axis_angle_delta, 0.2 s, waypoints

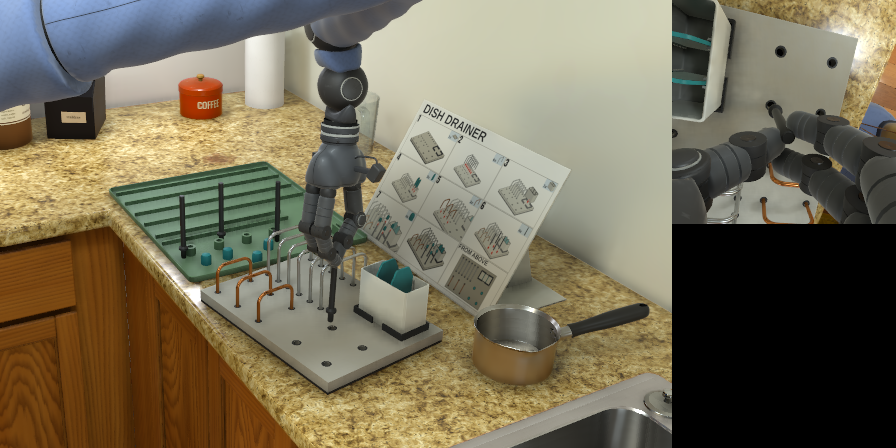R 597 -424 164, -14 -8 -99, -99 10 13, 0, tips 0 -11 176, 15 11 178, -15 2 175. Base. Camera -488 -1189 839, 74 52 -43, 59 -81 4

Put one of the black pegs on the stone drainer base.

position: 0.0 0.0 -0.3; rotation: 0.14 -0.98 0.14 0.2; thumb: 0.0 1.2 -0.5; index: 0.0 -1.7 -0.7; middle: 0.0 -0.4 -0.2
base: 0.0 0.0 0.0
